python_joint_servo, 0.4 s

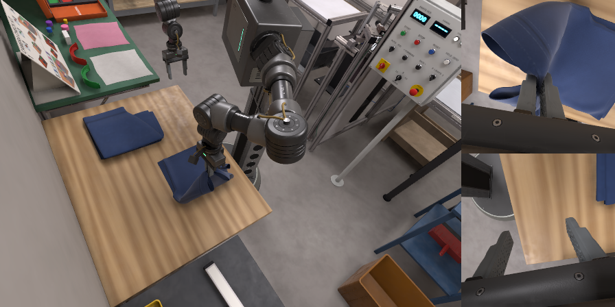R joints 97 22 -115 132 -54 -8 -97, 345 -98 203, -10 23 -97, 93 36 -1, 70. L joints 120 75 -136 135 -80 -8 -11, 305 479 221, -4 12 -99, 38 -92 -12, 7. Torso joints 850. Base. Camera 501 979 1048, -28 -55 -79, -96 24 18
right.servo_j([1.693, 0.382, -2.011, 2.302, -0.938, -0.139, -1.689])
right.gripper.move(0.070)
left.servo_j([2.103, 1.311, -2.380, 2.358, -1.394, -0.142, -0.191])
left.gripper.move(0.007)
torso.move(0.850)
base.move(0.000, 0.000, 0.000)

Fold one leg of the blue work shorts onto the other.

right.servo_j([1.691, 0.384, -2.011, 2.302, -0.937, -0.139, -1.692])
left.servo_j([2.034, 1.056, -2.345, 2.409, -1.355, -0.099, 0.079])
left.gripper.move(0.004)
